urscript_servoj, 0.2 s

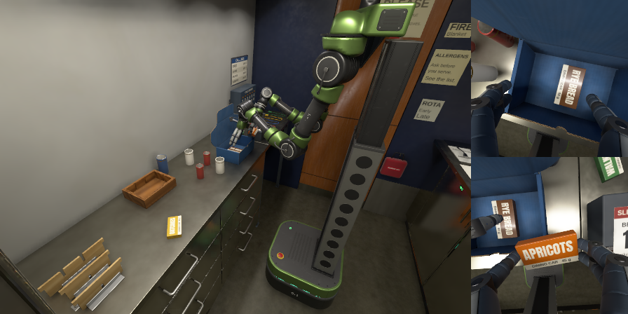R joints -3 5 114 41 -103 105, 506 -129 1013, 17 0 -99, 0 -100 0, 85, tips 0 -53 145, 12 48 147, -12 51 146. L joints -22 12 103 20 -86 116, 559 29 993, 26 19 -95, 14 -98 -16, 116, tips 0 67 146, 12 -66 147, -12 -67 147. Torso joints 728. Base. Camera 36 1093 1580, 38 -77 -51, -89 -45 2
servoj([-0.0592, 0.0850, 1.9967, 0.7089, -1.7929, 1.8320]) # right
rq_move(83) # right
set_thumb([0.000, -0.053, 0.145]) # right
set_index([0.012, 0.048, 0.147]) # right
set_middle([-0.012, 0.051, 0.146]) # right
servoj([-0.3797, 0.2011, 1.7912, 0.3496, -1.4973, 2.0288]) # left
rq_move(20) # left
set_thumb([0.000, 0.067, 0.146]) # left
set_index([0.012, -0.066, 0.147]) # left
set_middle([-0.012, -0.067, 0.147]) # left
set_torso([0.728])
set_base([0.000, 0.000, 0.0000])

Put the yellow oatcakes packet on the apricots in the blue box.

servoj([-0.2023, 0.1752, 1.8729, 0.6554, -1.6839, 1.9074]) # right
rq_move(113) # right
set_thumb([0.000, -0.042, 0.145]) # right
set_index([0.012, 0.039, 0.146]) # right
set_middle([-0.012, 0.041, 0.146]) # right
servoj([-0.1979, 0.1799, 1.8949, 0.4417, -1.6336, 2.0103]) # left
rq_move(18) # left
set_thumb([0.000, 0.068, 0.146]) # left
set_index([0.012, -0.067, 0.147]) # left
set_base([0.000, 0.000, -0.0002])
